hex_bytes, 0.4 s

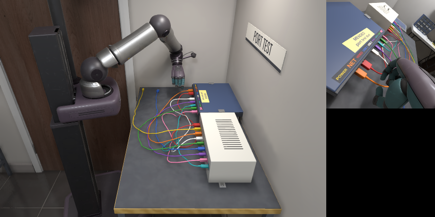R 100 639 1263, 5 100 -6, 4 -6 -100, 7, tips 17 31 106, 18 63 108, 7 44 74, -10 40 66, -22 40 58. Base. Camera 710, -1 52 85, 100 1 0

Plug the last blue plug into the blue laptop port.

5F56E781488685B2A1ED88008008008008008008008008008008008007FB7F38117FD800802
